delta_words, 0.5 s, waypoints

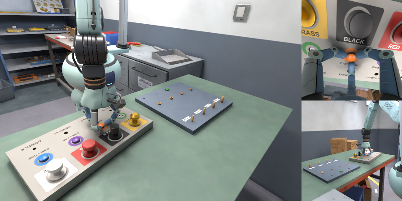R -152 351 453, 0 100 0, -85 0 -53, 24, tips 0 -21 132, 16 9 133, -17 10 132. Base. Camera 383, 2 47 88, 100 -4 0

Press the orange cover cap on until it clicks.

R up 7 away 1 tipaway 0 open 5t500501501i503502500m499501500 B499500500
